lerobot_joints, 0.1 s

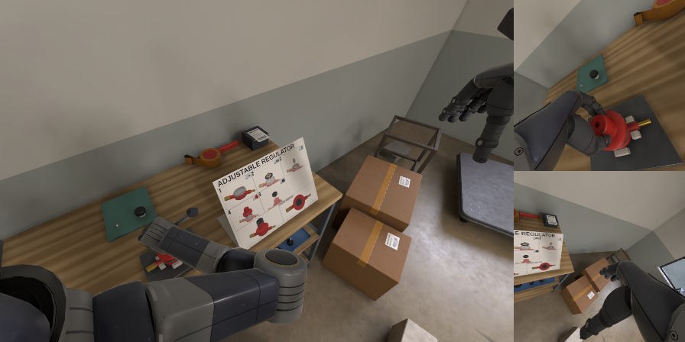R joints 47 96 -37 93 71 -115 34, 481 -257 576, 0 0 -100, 100 0 0, 96, tips 15 -12 123, 21 106 124, 4 106 125, -13 107 122, -28 104 102. L joints -46 58 120 105 -37 -38 -21, 389 384 109, 0 0 -100, -50 -86 0, 33, tips 15 -20 124, 24 -68 125, 6 -69 125, -10 -43 56, -22 -42 51. Torso joints 775. Base. Head 12 44. Camera 115 16 780, 70 15 -70, 21 -98 0
{"right_j1.pos": 47.2, "right_j2.pos": 95.9, "right_j3.pos": -36.8, "right_j4.pos": 93.3, "right_j5.pos": 70.7, "right_j6.pos": -115.0, "right_j7.pos": 34.3, "right_grip.pos": 100, "right_thumb_x.pos": 14.9, "right_thumb_y.pos": -12.0, "right_thumb_z.pos": 123.1, "right_index_x.pos": 21.1, "right_index_y.pos": 105.6, "right_index_z.pos": 124.2, "right_middle_x.pos": 3.9, "right_middle_y.pos": 106.3, "right_middle_z.pos": 125.3, "right_ring_x.pos": -12.5, "right_ring_y.pos": 106.7, "right_ring_z.pos": 121.6, "right_little_x.pos": -28.1, "right_little_y.pos": 104.4, "right_little_z.pos": 102.2, "left_j1.pos": -46.4, "left_j2.pos": 58.3, "left_j3.pos": 120.1, "left_j4.pos": 105.2, "left_j5.pos": -37.1, "left_j6.pos": -38.4, "left_j7.pos": -21.0, "left_grip.pos": 35, "left_thumb_x.pos": 15.3, "left_thumb_y.pos": -20.4, "left_thumb_z.pos": 124.2, "left_index_x.pos": 23.9, "left_index_y.pos": -68.0, "left_index_z.pos": 125.0, "left_middle_x.pos": 6.3, "left_middle_y.pos": -69.4, "left_middle_z.pos": 124.8, "left_ring_x.pos": -10.1, "left_ring_y.pos": -43.3, "left_ring_z.pos": 55.6, "left_little_x.pos": -21.8, "left_little_y.pos": -41.5, "left_little_z.pos": 50.9, "t1.pos": 775.3, "forward.pos": 0.0, "left.pos": 0.0, "turn_left.pos": 0.0, "pan.pos": 12.1, "tilt.pos": 44.1}

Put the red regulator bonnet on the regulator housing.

{"right_j1.pos": 47.2, "right_j2.pos": 95.9, "right_j3.pos": -36.7, "right_j4.pos": 93.3, "right_j5.pos": 70.7, "right_j6.pos": -115.1, "right_j7.pos": 34.2, "right_grip.pos": 100, "right_thumb_x.pos": 14.9, "right_thumb_y.pos": -12.0, "right_thumb_z.pos": 123.1, "right_index_x.pos": 21.1, "right_index_y.pos": 105.6, "right_index_z.pos": 124.3, "right_middle_x.pos": 3.9, "right_middle_y.pos": 106.3, "right_middle_z.pos": 125.3, "right_ring_x.pos": -12.6, "right_ring_y.pos": 106.7, "right_ring_z.pos": 121.6, "right_little_x.pos": -28.1, "right_little_y.pos": 104.3, "right_little_z.pos": 102.2, "left_j1.pos": -46.9, "left_j2.pos": 57.5, "left_j3.pos": 120.9, "left_j4.pos": 104.3, "left_j5.pos": -36.4, "left_j6.pos": -37.5, "left_j7.pos": -20.7, "left_grip.pos": 20, "left_thumb_x.pos": 17.9, "left_thumb_y.pos": -50.1, "left_thumb_z.pos": 115.1, "left_index_x.pos": 22.0, "left_index_y.pos": -54.4, "left_index_z.pos": 120.8, "left_middle_x.pos": 6.1, "left_middle_y.pos": -55.4, "left_middle_z.pos": 119.1, "left_ring_x.pos": -10.2, "left_ring_y.pos": -43.6, "left_ring_z.pos": 55.4, "left_little_x.pos": -21.4, "left_little_y.pos": -41.5, "left_little_z.pos": 50.9, "t1.pos": 775.3, "forward.pos": 0.1, "left.pos": 0.0, "turn_left.pos": 0.0, "pan.pos": 12.1, "tilt.pos": 44.0}
